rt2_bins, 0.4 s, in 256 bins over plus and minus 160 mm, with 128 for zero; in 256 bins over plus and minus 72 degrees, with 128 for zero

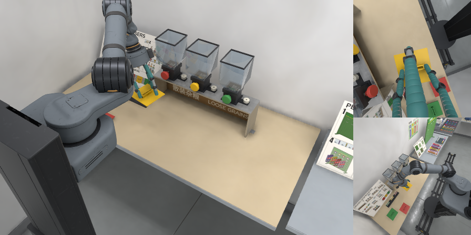R 554 116 234, -7 -39 -92, -92 -32 20, 77. Base. Camera -329 -619 1164, 60 40 -69, 55 -83 -1

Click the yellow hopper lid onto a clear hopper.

0 156 97 177 129 129 180 121 128 128 128
